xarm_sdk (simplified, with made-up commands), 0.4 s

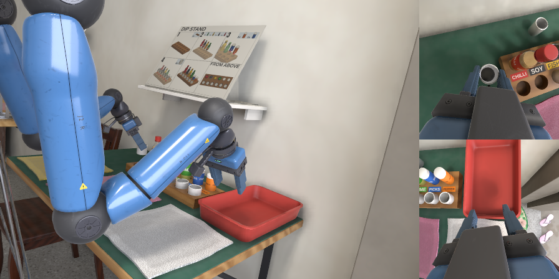R 500 -268 135, 56 10 -82, 17 -98 0, 59. L 626 298 86, 53 -26 -81, -44 -90 -1, 42. Base. Camera -108 -700 384, 74 64 -19, 67 -73 15
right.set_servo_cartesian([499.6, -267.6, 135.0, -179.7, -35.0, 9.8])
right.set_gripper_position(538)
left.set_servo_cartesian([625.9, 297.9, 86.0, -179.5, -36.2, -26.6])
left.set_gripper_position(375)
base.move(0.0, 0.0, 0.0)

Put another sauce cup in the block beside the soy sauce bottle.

right.set_servo_cartesian([499.5, -267.7, 135.1, -179.8, -35.0, 9.9])
left.set_servo_cartesian([583.7, 275.8, 91.2, -179.9, -36.5, -17.3])
left.set_gripper_position(307)
base.move(0.1, 0.0, 0.0)
